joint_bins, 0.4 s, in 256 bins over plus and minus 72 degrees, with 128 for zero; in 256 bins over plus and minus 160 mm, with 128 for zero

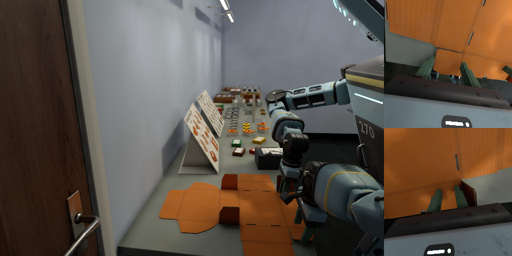R joints 96 29 -111 123 56 -76 102, 349 -96 16, 17 0 -99, 0 -100 0, 30. L joints 83 48 -96 130 54 -70 89, 341 140 25, 14 -21 -97, 3 -98 22, 63. Torso joints 470. Base. Camera 559 873 552, 14 -95 -27, -99 -13 -4

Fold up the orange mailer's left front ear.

128 128 128 128 128 128 128 70 124 144 130 129 137 161 114 138 128 128 128 128
